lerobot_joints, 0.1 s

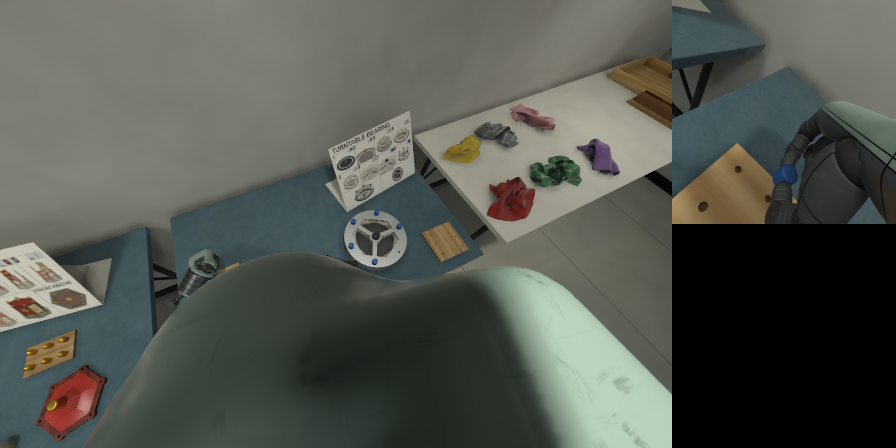R joints -37 2 100 -18 -69 31, 512 276 833, 1 1 -100, 99 13 1, 6, tips 22 38 128, 25 72 131, 8 53 80, -13 49 71. Torso joints 717. Base. Camera 87 -30 1678, 41 -22 -89, -47 -88 0
{"j1.pos": -37.5, "j2.pos": 1.9, "j3.pos": 100.3, "j4.pos": -18.5, "j5.pos": -69.5, "j6.pos": 31.4, "grip.pos": 5, "thumb_x.pos": 22.4, "thumb_y.pos": 37.7, "thumb_z.pos": 128.2, "index_x.pos": 25.5, "index_y.pos": 72.2, "index_z.pos": 130.9, "middle_x.pos": 8.2, "middle_y.pos": 52.8, "middle_z.pos": 79.8, "ring_x.pos": -13.4, "ring_y.pos": 49.3, "ring_z.pos": 71.4, "t1.pos": 717.3, "forward.pos": 0.0, "left.pos": 0.0, "turn_left.pos": 0.0}

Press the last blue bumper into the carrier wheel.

{"j1.pos": -32.1, "j2.pos": -1.2, "j3.pos": 104.4, "j4.pos": -17.5, "j5.pos": -70.3, "j6.pos": 29.0, "grip.pos": 0, "thumb_x.pos": 24.6, "thumb_y.pos": 52.3, "thumb_z.pos": 121.7, "index_x.pos": 27.1, "index_y.pos": 57.5, "index_z.pos": 123.0, "middle_x.pos": 8.2, "middle_y.pos": 52.8, "middle_z.pos": 76.8, "ring_x.pos": -13.4, "ring_y.pos": 50.3, "ring_z.pos": 68.4, "t1.pos": 717.3, "forward.pos": 0.0, "left.pos": 0.0, "turn_left.pos": 0.0}
